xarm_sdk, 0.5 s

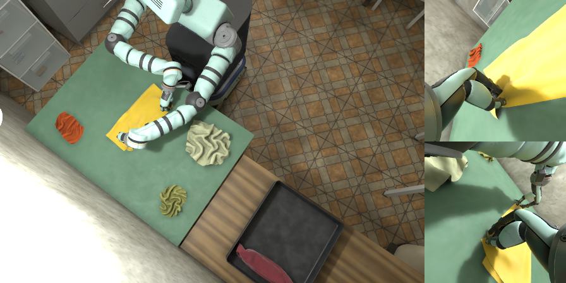R 529 147 13, -1 0 -100, 100 5 -1, 5, tips 13 30 105, 18 49 105, 4 48 105. L 766 97 14, 5 1 -100, -29 96 -1, 7, tips 13 -24 105, 18 -45 106, 3 -43 106. Base. Camera 798 600 1245, -20 -15 -97, -57 82 -1
right.set_servo_cartesian([528.8, 147.1, 13.2, -179.5, -0.1, 93.0])
right.set_gripper_position(53)
right.move_thumb(12.8, 30.5, 104.9)
right.move_index(17.9, 48.5, 105.4)
right.move_middle(3.7, 47.7, 105.5)
left.set_servo_cartesian([765.8, 97.5, 14.1, -179.7, 2.9, -163.0])
left.set_gripper_position(78)
left.move_thumb(12.7, -24.5, 104.9)
left.move_index(17.6, -45.4, 106.4)
left.move_middle(3.2, -43.5, 106.0)
base.move(0.0, 0.0, 0.0)

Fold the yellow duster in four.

right.set_servo_cartesian([528.0, 147.2, 9.2, -179.0, 0.0, 93.1])
right.set_gripper_position(0)
right.move_thumb(12.7, 40.3, 104.3)
right.move_index(17.8, 47.6, 105.1)
right.move_middle(3.2, 46.4, 105.5)
left.set_servo_cartesian([766.0, 98.7, 9.9, -180.0, 2.8, -163.0])
left.set_gripper_position(0)
left.move_thumb(16.8, -61.3, 86.5)
left.move_index(15.2, -18.4, 92.1)
left.move_middle(4.3, -29.7, 98.5)
base.move(0.0, -0.2, 0.0)
